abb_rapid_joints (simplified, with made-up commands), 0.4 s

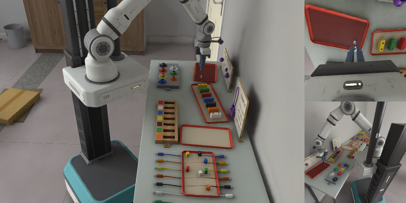R joints -80 44 98 0 38 18, 153 554 80, 0 0 -100, 88 -47 0, 8. Torso joints 522. Base. Camera 1222 -523 846, -68 47 -56, 57 82 0
MoveAbsJ [-80.5,44.2,98.1,-0.2,37.8,18.5], v10, fine, tool0;
g_MoveTo 8.4;
Set_torso [522.3];
Set_base [0.0,0.0,0.0];

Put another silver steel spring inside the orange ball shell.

MoveAbsJ [-82.6,35.4,117.3,-0.3,27.6,20.6], v300, fine, tool0;
g_MoveTo 7.5;
